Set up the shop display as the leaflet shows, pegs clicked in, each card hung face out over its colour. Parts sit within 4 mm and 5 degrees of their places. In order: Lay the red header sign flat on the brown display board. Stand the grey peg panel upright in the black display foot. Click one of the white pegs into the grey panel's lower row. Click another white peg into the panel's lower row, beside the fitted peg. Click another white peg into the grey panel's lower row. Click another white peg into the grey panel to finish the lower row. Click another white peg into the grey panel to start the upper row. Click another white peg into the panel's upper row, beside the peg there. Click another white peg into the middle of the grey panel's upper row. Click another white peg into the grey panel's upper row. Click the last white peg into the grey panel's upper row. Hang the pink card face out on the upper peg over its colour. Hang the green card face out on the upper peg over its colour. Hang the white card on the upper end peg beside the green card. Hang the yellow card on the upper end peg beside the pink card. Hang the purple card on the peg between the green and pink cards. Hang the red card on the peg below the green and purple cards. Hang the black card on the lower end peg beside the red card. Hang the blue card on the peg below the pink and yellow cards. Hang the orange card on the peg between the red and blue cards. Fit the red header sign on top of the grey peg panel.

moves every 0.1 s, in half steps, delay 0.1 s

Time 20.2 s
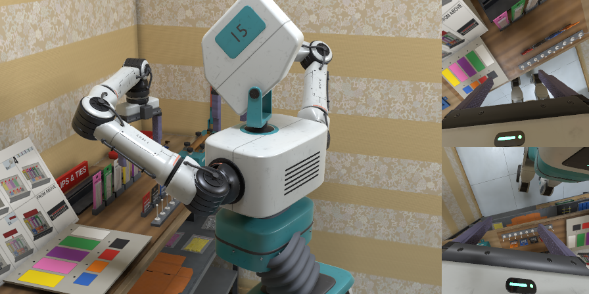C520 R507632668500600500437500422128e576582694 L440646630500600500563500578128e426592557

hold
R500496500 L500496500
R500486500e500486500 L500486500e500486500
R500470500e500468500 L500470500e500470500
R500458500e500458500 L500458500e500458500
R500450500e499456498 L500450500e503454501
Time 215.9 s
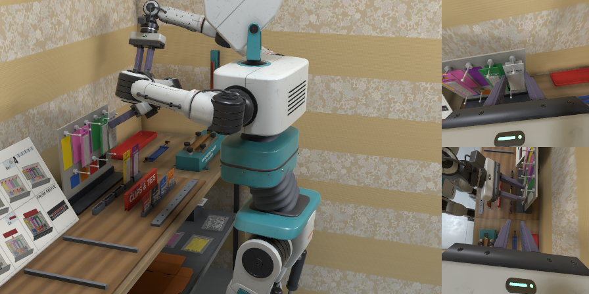C520 R424615751484591462408500539026e505573758 L404647719419553525529500596048e436592633

hold
L504500499
L521500494e503490503
L542500487
L559500482
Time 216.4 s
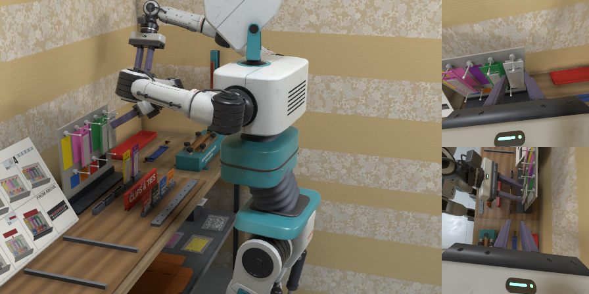C520 R424615751484591462408500539026e505573758 L407647718419553525530500596048e436592633

L566506477
L563530468
L558556457501498502500e503524510
L554572450
L549578447501500504500
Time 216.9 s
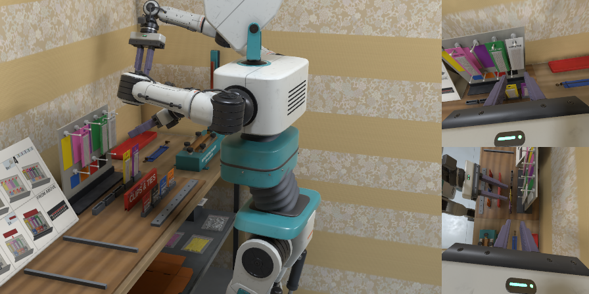C520 R424615751484591462408500539026e505573758 L424655709418552525529500596048e437594634

L534578454
L517572466e503538503
L493554485500498500500
L479532500
L482514503
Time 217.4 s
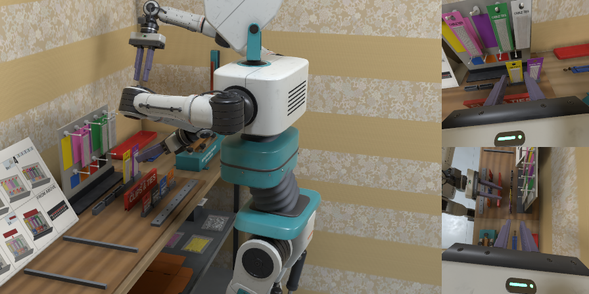C520 R424615751484591462408500539026e505573758 L428673700417550525529500596048e438605635

hold
hold
L500500500
L498502501
L487508504
L475514508
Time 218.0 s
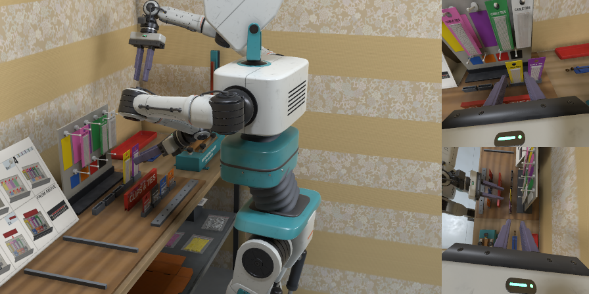C520 R424615751484591462408500539026e505573758 L427674701417550525529500596048e437606635

L468520510
L468522510
L471520509
L477514507e500500500
L487508504
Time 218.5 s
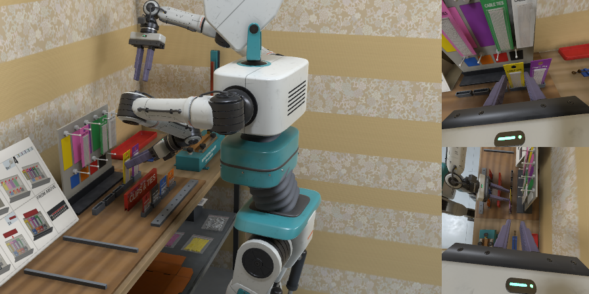C520 R424615751484591462408500539026e505573758 L418679703417550525529500596048e437608633

hold
hold
L502500499500500500497
hold
hold
hold
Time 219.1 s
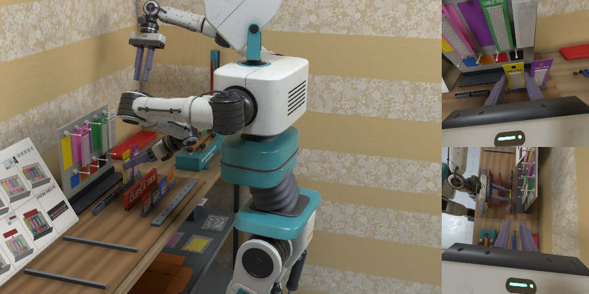C520 R424615751484591462408500539026e505573758 L417680704417550525529500596045e437608633

L500500500500500500497
hold
L500500500500500500497
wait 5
L500496500
L500478500
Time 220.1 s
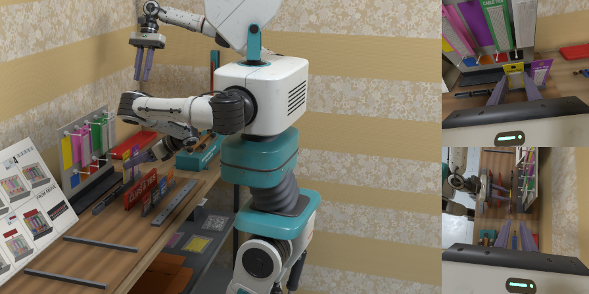C520 R424615751484591462408500539026e505573758 L417680704417550525529500596041e437608633

L500458500
L500440500
L496430493e489454485
L487436464e479446460
L475446432499500498500e471450432
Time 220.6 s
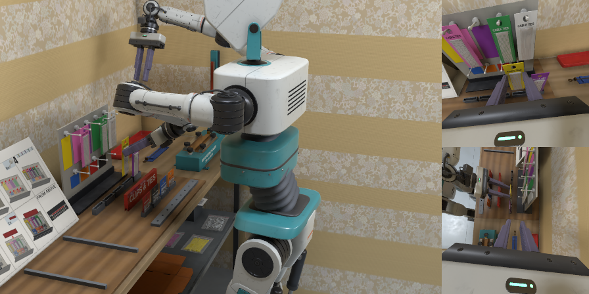C520 R424615751484591462408500539026e505573758 L417666702417550525529500596041e435601631

L467454414e468456411
L465458406499500498500e474458401
L467460406497500497500e480460393
L467462406e489460390
L465462406499498498500e498464385
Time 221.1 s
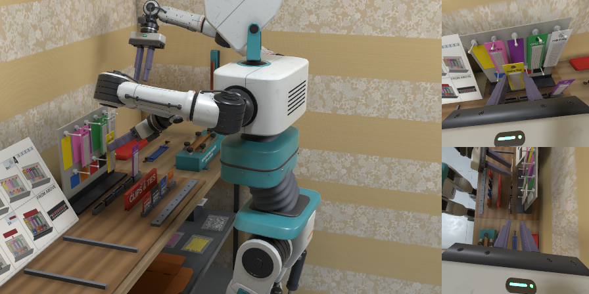C520 R424615751484591462408500539026e505573758 L408653678419553525530500595041e427588606

L463464409499498498500e507472381
L460468418499500496500e519476385
L459476435
L460490464
L466504492
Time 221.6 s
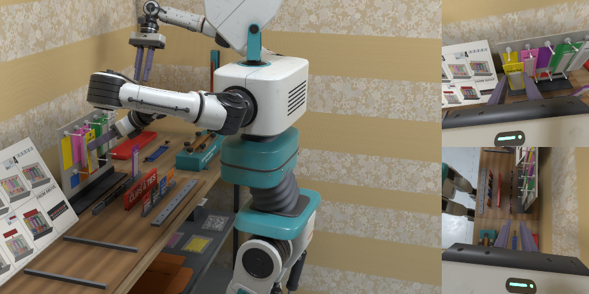C520 R424615751484591462408500539026e505573758 L398645657420555525530499595041e430581575

L478506503498498501500
hold
hold
hold
L494500502
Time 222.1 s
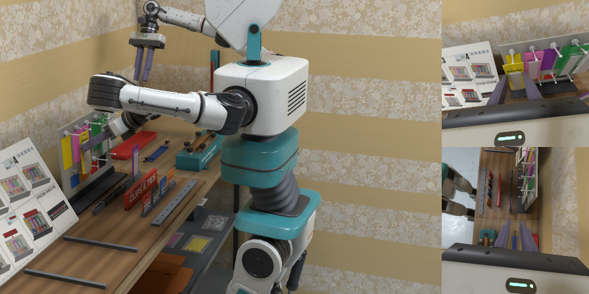C520 R424615751484591462408500539026e505573758 L394646657420555524529500596041e431582573

L489500504501500502500
L485500505
L481500506
L477500507
L477500507
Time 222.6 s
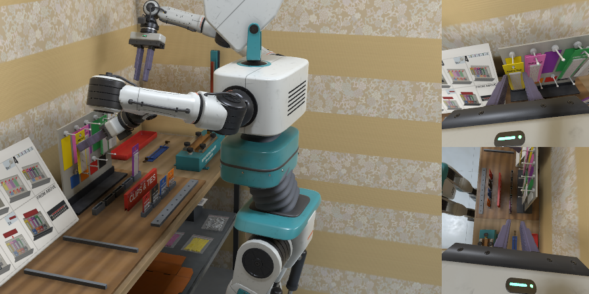C520 R424615751484591462408500539026e505573758 L390646658419554524529500596041e430582573

L481502506e499496504
L485502505
L489502504
L494504502
hold
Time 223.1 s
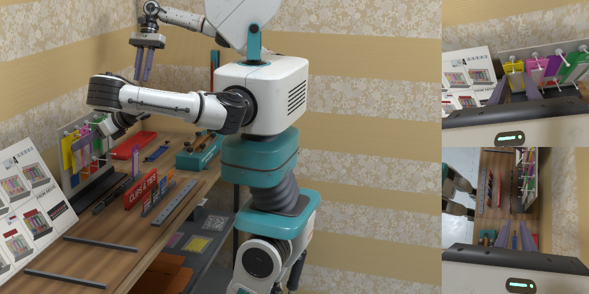C520 R424615751484591462408500539026e505573758 L386647659420554524529500596041e430582574

hold
hold
L500500500500500500507
hold
hold
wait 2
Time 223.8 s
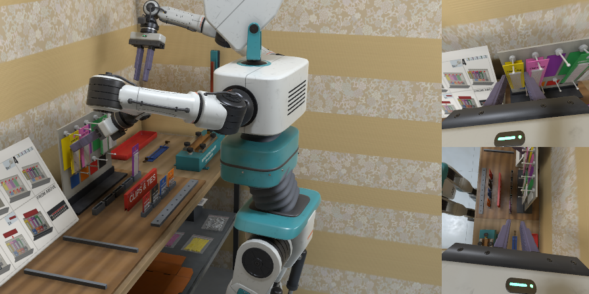C520 R424615751484591462408500539026e505573758 L386647659419554524529500596048e430582574

hold
L511500496
L534500489
L556500485
L568500483e500496506
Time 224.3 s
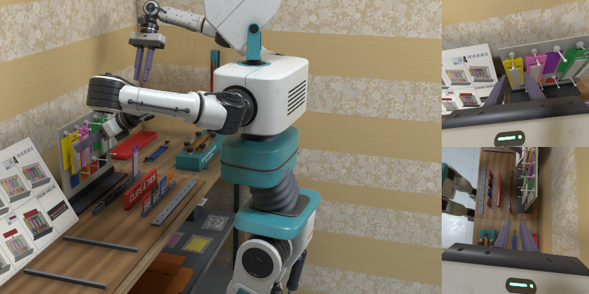C520 R424615751484591462408500539026e505573758 L391647658420554524529500596048e430583573

L571510507e491500545
L568524550e481510594
L563534581501500502500e479522630
L558534593e492530643
L559536595501500502500e502538635
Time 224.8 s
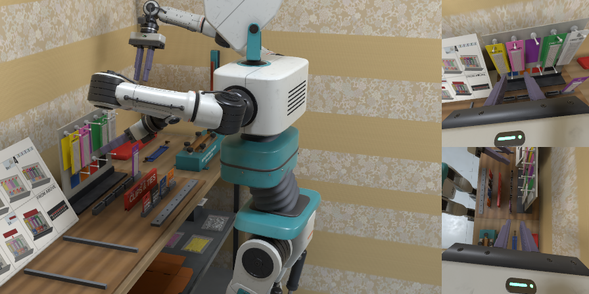C520 R424615751484591462408500539026e505573758 L409652669419553525529500596048e427585590

L560538594e517544629
L560536594501500502500e527542621
L559534595e537546612
L559534595503502501500e544544602
Re501502502 L560536592503502501500e552542595
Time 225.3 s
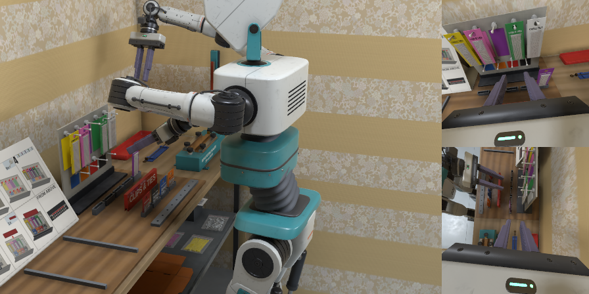C520 R424615751484591462408500539026e505573758 L425662695418552524528501596048e432596625

L551538591501502502500e555540583
L537540587501502502500e555540569
L514538567e538530543
L487530540e515518514
L478520517e499508498
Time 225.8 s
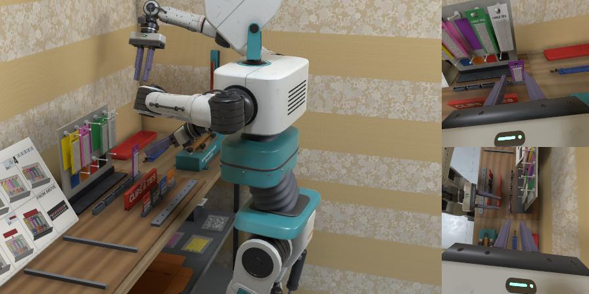C520 R424616751484591462408500539026e505573758 L435672716417550524528500596048e446607647

L485508505
hold
hold
hold
L489508504
L475516508
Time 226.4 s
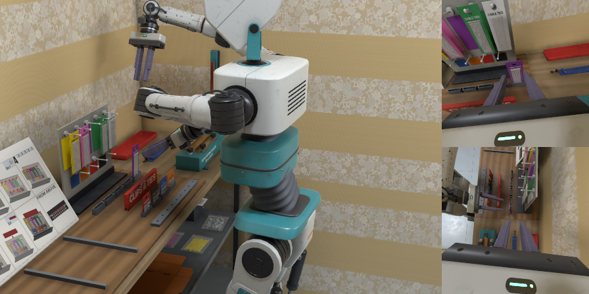C520 R424615751484591462408500539026e505573758 L432674717417550525529500596048e446608646

L468522510
L468522510
L471518509
L477514507
L489508504
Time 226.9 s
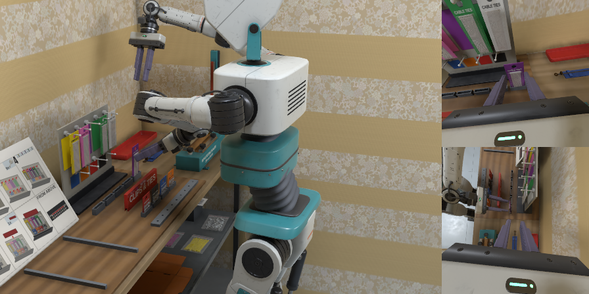C520 R424615751484591462408500539026e505573758 L424679720417550525529500596048e446611645

hold
hold
L500500500500500500497
hold
hold
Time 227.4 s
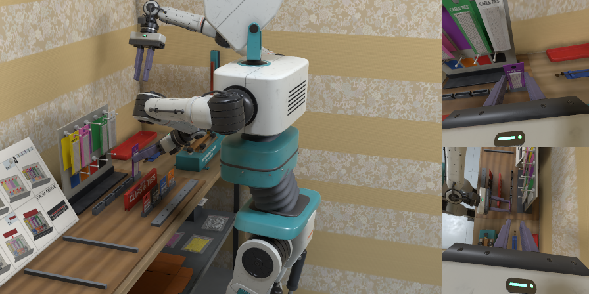C520 R424615751484591462408500539026e505573758 L423680720417550525529500596048e446612645

hold
L501500502500500500497
hold
L500500500500500500497
hold
